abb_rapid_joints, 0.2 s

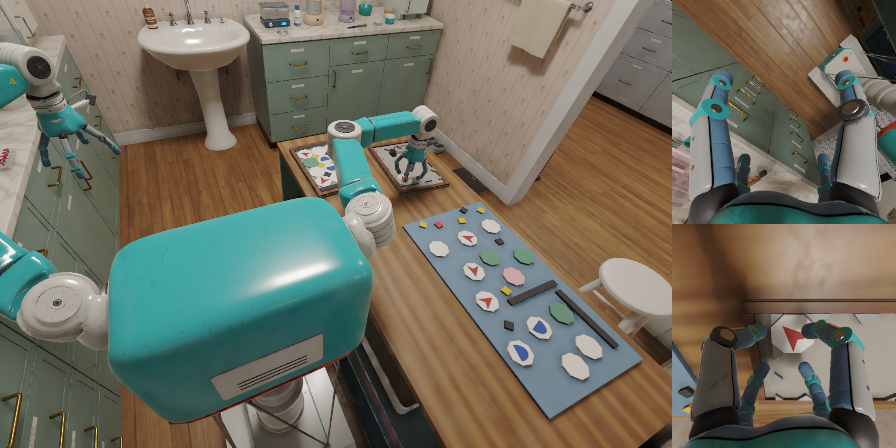R joints 90 27 107 82 92 91 138, 383 -643 56, 0 0 -100, 65 -76 0, 54, tips 0 -34 123, 34 0 123, 0 34 123, -34 0 123. L joints 119 66 -93 83 -61 97 -49, 499 282 273, 0 0 -100, 0 -100 0, 126, tips 0 73 123, 73 0 123, 0 -73 123, -73 0 123. Torso joints 340. Base. Camera -327 10 768, 60 -32 -74, -41 -91 6
T_ROB_R: MoveAbsJ [89.7,26.7,106.5,82.2,91.6,91.0,138.5], vmax, fine, tool0;
T_ROB_R: g_MoveTo 54.5;
T_ROB_R: Set_thumb [0.0,-33.9,123.3];
T_ROB_R: Set_index [33.8,0.0,122.9];
T_ROB_R: Set_middle [0.0,34.0,123.2];
T_ROB_R: Set_ring [-34.0,0.0,123.0];
T_ROB_L: MoveAbsJ [119.0,66.0,-92.5,83.1,-61.5,97.3,-49.5], vmax, fine, tool0;
T_ROB_L: g_MoveTo 126.1;
T_ROB_L: Set_thumb [0.0,72.7,123.1];
T_ROB_L: Set_index [72.8,0.0,123.1];
T_ROB_L: Set_middle [0.0,-72.8,123.1];
T_ROB_L: Set_ring [-72.8,0.0,123.1];
Set_torso [340.1];
Set_base [0.0,0.0,0.0];

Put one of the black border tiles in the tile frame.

T_ROB_R: MoveAbsJ [90.5,28.1,105.4,88.3,90.3,92.3,130.9], vmax, fine, tool0;
T_ROB_R: g_MoveTo 44.6;
T_ROB_R: Set_thumb [0.0,-28.9,123.3];
T_ROB_R: Set_index [29.8,0.0,122.9];
T_ROB_R: Set_middle [0.0,29.5,123.2];
T_ROB_R: Set_ring [-29.5,0.0,123.0];
Set_base [-0.1,0.0,0.0];
